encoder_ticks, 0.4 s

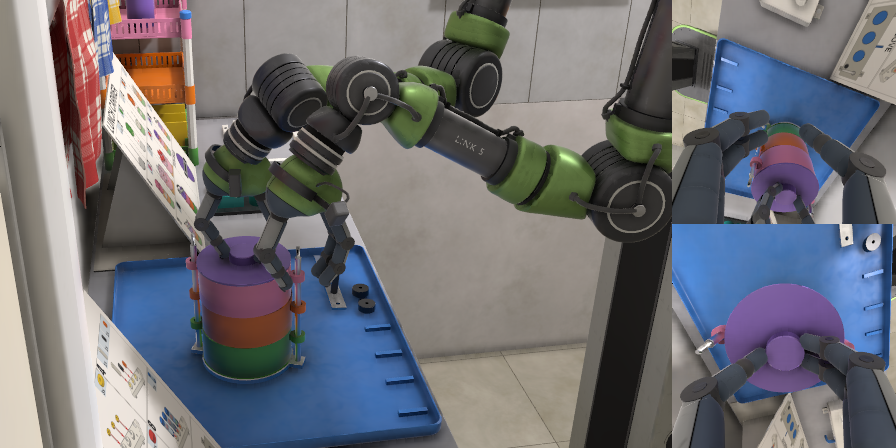R joints -33 21 84 -27 -77 -138, 572 37 186, -3 -3 -100, -98 18 2, 31, tips 0 -25 145, 12 24 147, -12 24 146. L joints -8 1 117 -14 -81 -159, 511 189 226, 0 -1 -100, 97 26 0, 30, tips 0 24 145, 12 -23 146, -12 -23 146. Torso joints 755. Base. Camera 660 1103 761, -18 -87 -45, -98 19 2
1672,2281,3009,1736,1172,480,31,0,-25,145,12,24,147,-12,24,146,1959,2058,3381,1884,1132,235,30,0,24,145,12,-23,146,-12,-23,146,755,0,0,2048

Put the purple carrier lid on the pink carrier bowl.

1680,2267,3023,1750,1190,486,16,0,-15,142,12,14,144,-12,15,144,1959,2058,3380,1884,1132,235,30,0,24,145,12,-23,146,-12,-23,146,755,0,0,2048
